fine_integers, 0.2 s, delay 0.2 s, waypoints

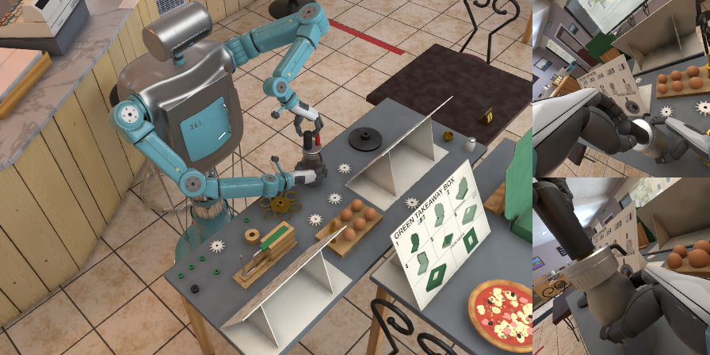R 400 258 86, -40 85 -35, 90 43 1, 71, tips 15 3 125, 20 89 125, 5 91 125. L 394 241 260, 0 -1 -100, -74 -67 1, 30, tips 16 -24 125, 21 -70 126, 4 -68 126. Base. Camera 1312 -735 1486, -52 43 -73, 70 71 -7
40020,25759,8590,-10670,-16917,-7522,7148,1506,340,12460,2033,8903,12513,460,9073,12531,39411,24068,26021,28688,-12664,-4,3038,1614,-2400,12457,2120,-7037,12569,429,-6839,12555,0,0,0

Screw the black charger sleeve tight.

40001,25687,8588,-10669,-16905,-7505,5718,1774,3733,12142,2020,6642,12358,531,7875,12431,39455,24011,26062,31326,911,43,3845,1514,-2000,12457,2122,-7340,12568,430,-7332,12549,6,-5,0
